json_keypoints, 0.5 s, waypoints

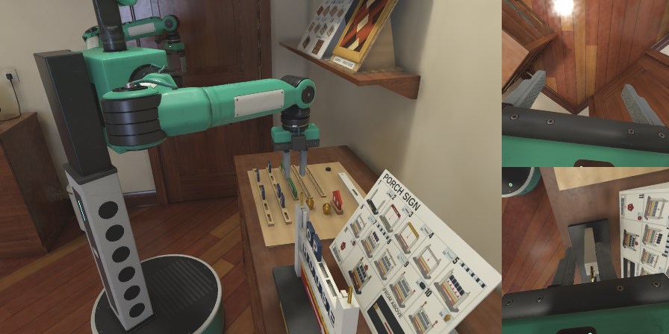R 212 -624 308, 0 -1 -100, 82 -57 0, 28. L 477 375 434, 0 0 -100, 0 100 0, 110. Base. Camera -369 -1130 705, 58 68 -44, 74 -67 -5
{"right": {"points": [212.4, -623.6, 427.9, 192.5, -610.7, 307.9, 231.8, -638.0, 308.0]}, "left": {"points": [477.1, 375.5, 553.7, 476.9, 440.5, 433.7, 476.9, 310.5, 433.7]}, "base": [0.0, 0.0, 0.000]}

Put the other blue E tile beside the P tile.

{"right": {"points": [310.0, -469.8, 348.2, 290.3, -456.0, 228.3, 329.6, -483.4, 228.2]}, "left": {"points": [477.1, 375.5, 553.7, 476.9, 440.5, 433.7, 476.8, 310.5, 433.7]}}
